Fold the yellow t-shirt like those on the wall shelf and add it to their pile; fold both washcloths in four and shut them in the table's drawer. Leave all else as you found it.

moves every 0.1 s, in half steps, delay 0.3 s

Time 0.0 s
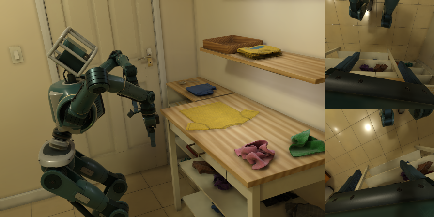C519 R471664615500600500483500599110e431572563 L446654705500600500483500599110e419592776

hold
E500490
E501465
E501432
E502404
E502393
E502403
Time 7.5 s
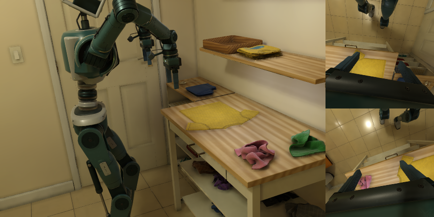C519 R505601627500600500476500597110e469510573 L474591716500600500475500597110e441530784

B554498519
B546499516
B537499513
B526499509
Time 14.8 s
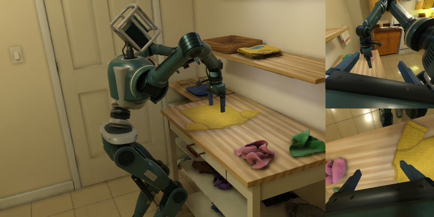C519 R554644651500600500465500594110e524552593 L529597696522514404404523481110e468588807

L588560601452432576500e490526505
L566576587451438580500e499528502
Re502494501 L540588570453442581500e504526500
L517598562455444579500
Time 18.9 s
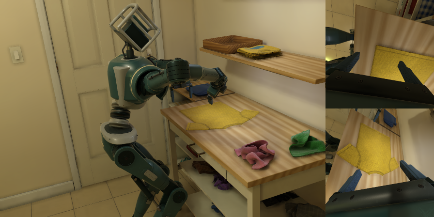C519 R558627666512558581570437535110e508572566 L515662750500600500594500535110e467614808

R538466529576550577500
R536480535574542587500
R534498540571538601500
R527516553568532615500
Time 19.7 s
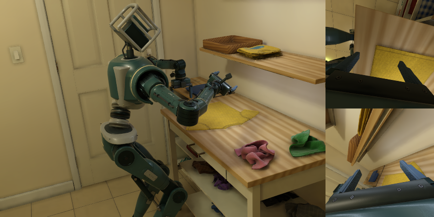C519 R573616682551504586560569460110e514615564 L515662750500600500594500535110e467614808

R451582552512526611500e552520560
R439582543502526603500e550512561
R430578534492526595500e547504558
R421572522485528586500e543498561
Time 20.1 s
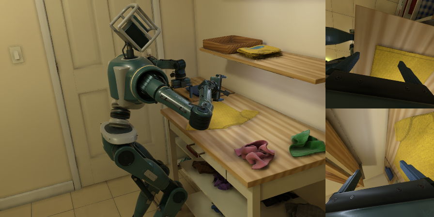C519 R569632696550534580472593479110e527625577 L515661750500600500594500535110e467614808

R418562508476528574500e539494555
R418554497469528565500e537492554
R422546486465528555500e535486556
R427536477462526544500e531484550
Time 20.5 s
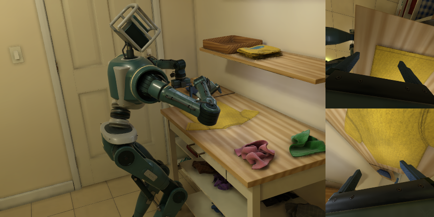C519 R553649703530568567415551486110e537627590 L515661750500600500594500535110e467614808

R435528469461524535500e527480548
R447520465462522527500e522480544
R454514464463522520500e519484539
R462508464465520513500e518480539
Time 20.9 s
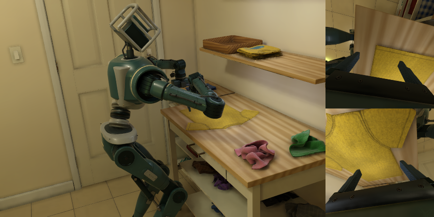C519 R536658699510590542401512497110e545624603 L515661750500600500594500535110e467614808

R470504465469516508500e513482533
R479502471474512505500e510486525
R484500475480510503500e507488522
R490500481485506501500
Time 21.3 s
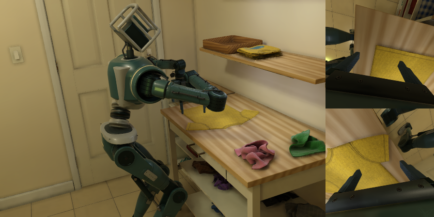C519 R526661691502599515401500511110e549620612 L515662750500600500594500535110e467614808

R494498487491504501500
R498500495496502500500
R498500499
hold
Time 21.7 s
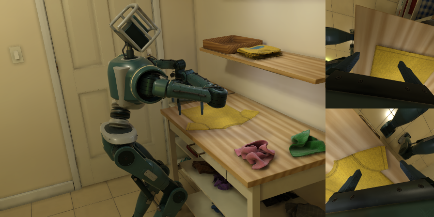C519 R523662686500600501402500518110e550618616 L515662750500600500594500535110e467614808

hold
R502508501500500500491 L500508500500500500491
R501520503500500500474 L502520501500500500472
R500530504 L501530503
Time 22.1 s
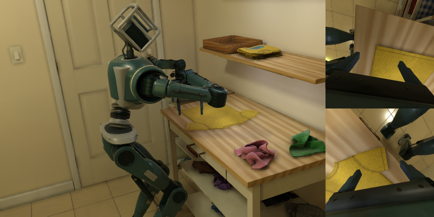C519 R523662686500600500402500519110e551617617 L515661750500600500594500535110e467614808

R500538504500502500471 L502538501500502500465
R502540505 L502540501
R502542505500502500472 L502542501498500499465
R502542505 L503542503
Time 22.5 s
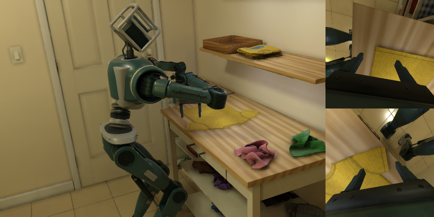C519 R523666686500600500402500519082e550619617 L515666751500600500594500535085e466615808

R500540504500500500481 L503540503500500500473
R500532504 L501532503
R500524504 L500522500
L500510500
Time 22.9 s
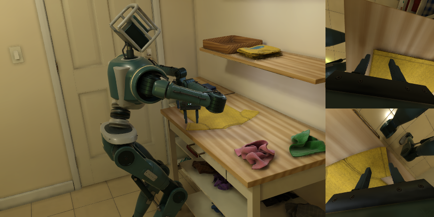C519 R524676687500600500402500520046e549624617 L516676751500600500594500534049e465619807

L500504500
R500500500
hold
hold
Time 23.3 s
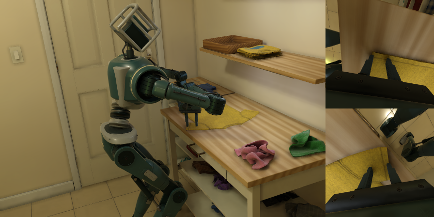C519 R524680688500600500402500520040e548627617 L516680751500600500594500534036e465621807

R500502500 L500502500
R500504500 L500504500
R500506500 L500506500
R500506500 L500506500
L500506500
L500506500
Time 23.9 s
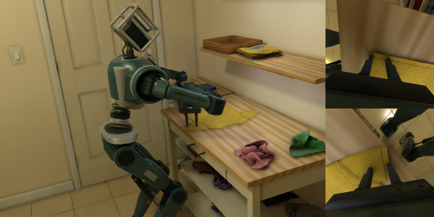C519 R524680688500600500402500520040e548627617 L516680751500600500594500534036e465622807

L500508500
hold
L500506500
R500506500
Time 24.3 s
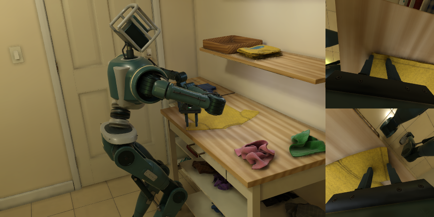C519 R524680688500600500402500520040e548627617 L516681751500600500594500534036e464622807

hold
L500504500
hold
L500506500
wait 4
R500504500500502500496 L500506500500500500497
R503506499
R503506499500500500492 L502504501499500502490
R505506498 L504506501
R505506498 L504506501
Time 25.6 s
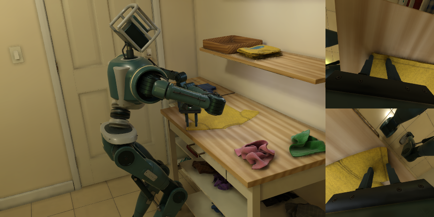C519 R524680688500600500402500521036e548627617 L516681751501600500594499534033e464622807

R507506498500500500497 L504506501
R507506498500500500492 L506506502500500500496
R507506498 L506506502
R507506498 L504504501500500500497
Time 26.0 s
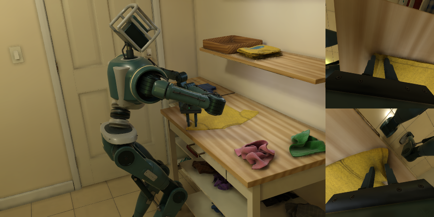C519 R524680688500600500402500520027e548627617 L517681751500600500594500534025e465622806

R508506496498500499497 L506506502500500500495
R508504496498500499492 L504506501499500502494
R505506498 L504506501
R505506498 L504506501
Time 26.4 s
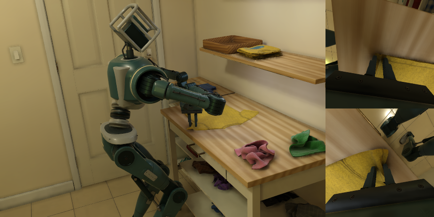C519 R526680688500600501402500520019e548627616 L518681752501600500594499534017e465622806

R507506498500502500497 L503506503500500500497
R507506498500502500493 L505506504500500500495
R507506498500500500497 L506506502
R507506498
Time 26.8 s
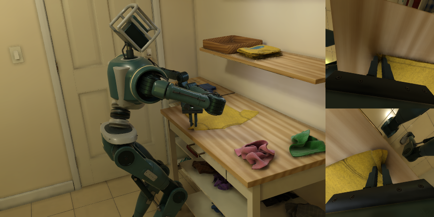C519 R526680687500600500402500520012e548626616 L518681752500600500594500534010e466622806

R507506498498500499497 L503506503500500500497
R507506498 L503506503
L503506503
hold
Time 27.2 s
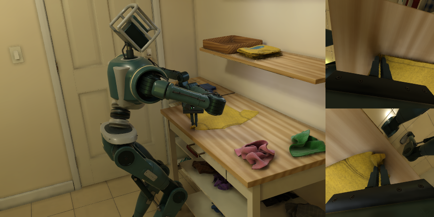C519 R527680687500600500402499520007e548626615 L519681752500600500594500534005e466622806

L502506501
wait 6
R503502499500500500500
R504498500500498500500 L502504501
R504490500499496502500 L502500501499500502500
R504482501499494502500 L501498503
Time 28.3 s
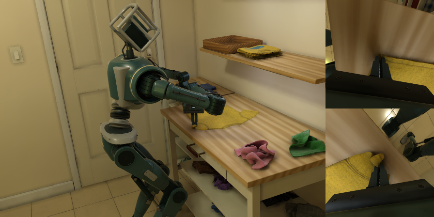C519 R528680687500600500402500520004e548626615 L520681752500600500594500534004e466622806

R506474502499492502500 L501494503499498504500
R509470503499490502500 L502490501499498504500
R511470504499488502500 L502490501499500504500
R511472506499488504500 L504490501499500504500
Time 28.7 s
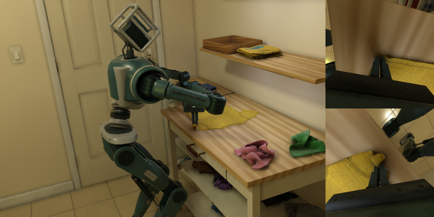C519 R529678687499600500402499517004e548625615 L520681753500600500594501534004e466622806

R512474507499490504500 L504490501499500504500
R515474506499490502500 L504490501499500504500
R515478506499488502500 L504490501499500504500
R517480506501488503500 L506490502499500504500
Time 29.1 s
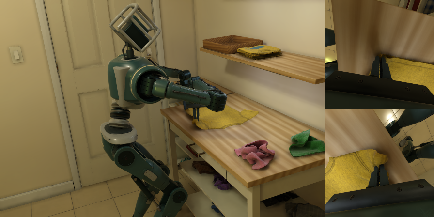C519 R531671688497600499400497509004e549621616 L520679753496600499594504535004e467621806

R519482507500486504500 L506492502498500506500
R519484505500482506500 L506494502497500507500
R522484508500480506500 L507492503497500507500
R524486509500482506500 L507492503497500507500
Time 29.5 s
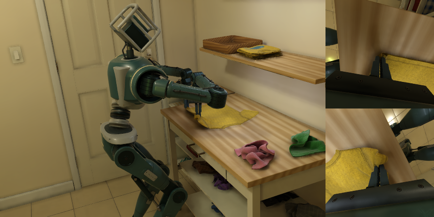C519 R534666690495600499400495500004e550618617 L521676753494600497594507535004e469620805

R526486510499482508500 L507492503498500506500
R530488511499482508500 L509494503498500506500
R532488512500482506500 L509494503497500507500
R533490510500482506500 L509494503497500507500
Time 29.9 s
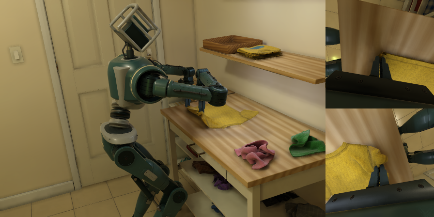C519 R539663691491600497401491487004e551616618 L523675754488599495593513534004e471620804

R528494510500484504500 L509496503498500506500
R522496508500486504500 L507496505498500506500
R515496506 L505498504
R509498503499496502500 L504498501
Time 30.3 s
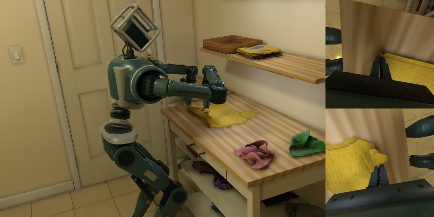C519 R546660694486599495405485473004e552615622 L525673754483598493592518534004e473619803

hold
R502500501500498500500
hold
hold
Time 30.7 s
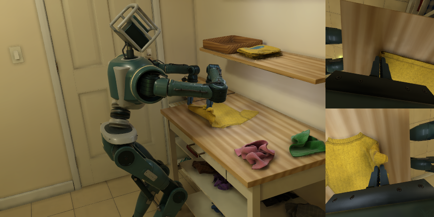C519 R549659695484599494407483467004e552614624 L526673755481598492592521534004e474619803

hold
R504502501500498500500 L500502500499500502500
R509502503499496502500 L502502501
R517504506500492504500 L506500502500500504500
R524506509502488505500 L507500503500500506500
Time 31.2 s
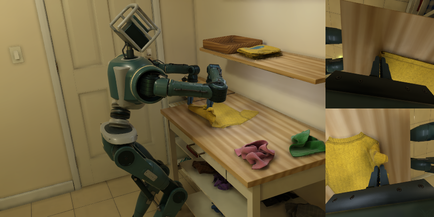C519 R550659695484599494408483466004e552614624 L526673755481598492592521534004e474619803

R530508511502484507500 L509502503497500507500
R534510513502482507500 L509502503497500507500
R532512512502482507500 L509502503497500507500
R530514511502482507500 L509504503497500507500
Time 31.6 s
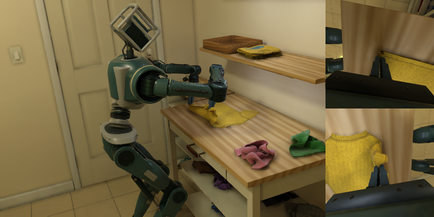C519 R553660696482598494410481461004e552614626 L527673755478597492591523534004e476619802

R526516510502482507500 L507504503497500507500
R522516508502484507500 L507504503497500507500
R521518508502486507500 L507504503497500507500
R521520508502486505500 L507506503499500508500
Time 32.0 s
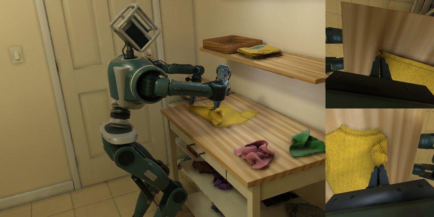C519 R560662699477597492418476448004e552615632 L529673756472596490590530533004e479620800

R519522507502486505500 L505508504500500506500
R517524506502486505500 L505508504498500506500
R513526505502488505500 L506510502498500506500
R513528505502488505500 L506512502498500506500
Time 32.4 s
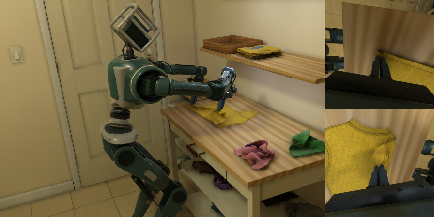C519 R565666701473596490426473439004e552616637 L531674757467593488588536533004e482620797

R511526504502488505500 L504510501498500506500
R507524503501490503500 L502508501498500506500
R504518500501494503500 L502506501499500504500
R502510501501496503500 L502504501
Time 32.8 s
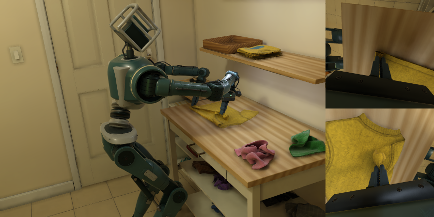C519 R568672702470595489433471431004e551618642 L532677757463592487586540532004e483621796

R502504501
hold
hold
R496500499e502492494 L498500499
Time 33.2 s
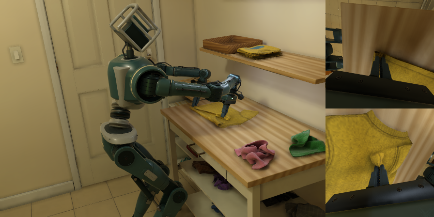C519 R570676703468594488438470428004e550620644 L532678757460591486585542532004e485622794

R491502497
R488500493 L496502499
R486502493 L494502498
R483502494500498500500 L494500500
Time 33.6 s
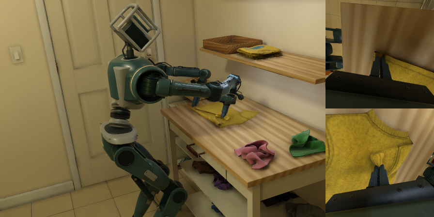C519 R569676703468594488438470427004e550619644 L532678757460591486585542532004e484622794

R483502494 L494500500
R487502495 L494500498
R491500497
R495500496 L498500499
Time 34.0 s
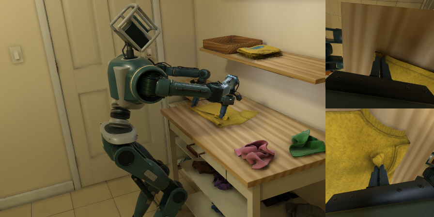C519 R566677701468594488438470427004e551620641 L531678757460591486585542532004e484622795

hold
hold
hold
hold
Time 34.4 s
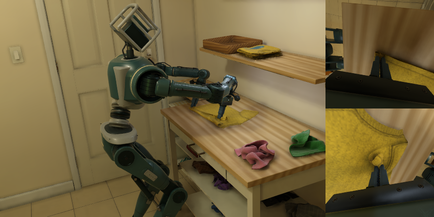C519 R564677700468594488438470427004e551620639 L530678757460591486585542532004e483622795

hold
R500500500500500500510 L502500501498500499510
R501500503500500500509 L502498501499500497507
R501498503501500498500 L502496501
R501496503501500498508 L504494501501502496507
R504498501501500498500 L504494500501502496500
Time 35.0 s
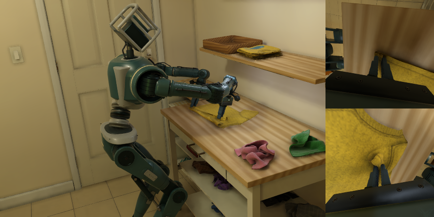C519 R564677700468594488438470427013e551620639 L531678757461591485585542532014e483622795

R503498503501500498510 L504496501501500496507
R501498503501500496500 L504496501501500496500
R502498501 L502496501501500496500
hold
